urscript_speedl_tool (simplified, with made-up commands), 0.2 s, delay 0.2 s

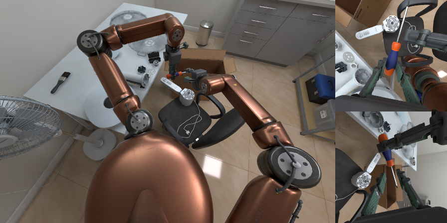R 126 545 520, -25 57 79, -18 -82 54, 38. L 29 558 531, 0 100 0, 30 0 -95, 32. Camera 1517, 0 90 43, 100 0 0

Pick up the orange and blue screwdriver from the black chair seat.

right: speedl(in_tool([-0.006, 0.000, 0.050, -0.02, -0.02, 0.02]), a=5)
right: rq_move(185)
left: speedl(in_tool([0.000, 0.000, 0.000, 0.00, 0.00, 0.00]), a=5)
left: rq_move(254)
